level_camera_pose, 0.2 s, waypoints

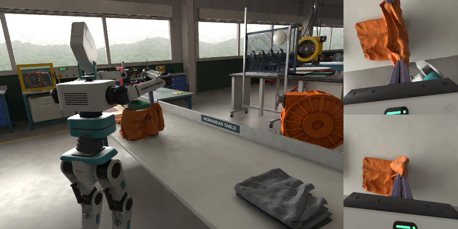R -177 360 1716, 6 100 3, 51 0 -86, 3. L -341 361 1618, 0 100 0, 52 0 -86, 3. Base. Camera 1417, -1 25 97, 100 5 0
R456590679506600503551500414003 L415590654500600500552500414003 B500500500

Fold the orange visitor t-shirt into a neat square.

R453590682506600504554500416000 L412590656500600500554500416005 B500500483
